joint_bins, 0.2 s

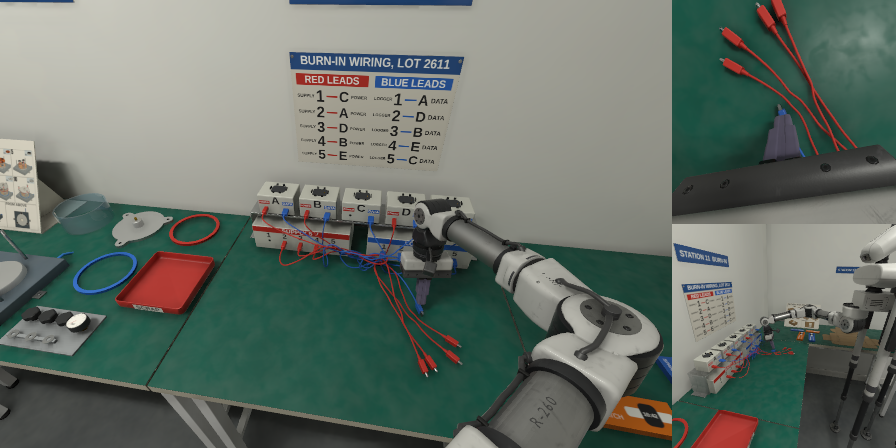R joints 54 90 -101 82 98 -95 -160, 744 -142 44, -29 -3 -96, -13 99 1, 0. Torso joints 652. Base. Head 7 39. Camera 255 11 655, 77 10 -63, 13 -99 0

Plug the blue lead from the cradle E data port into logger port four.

128 128 128 128 128 128 128 0 128 128 128 128 128 128
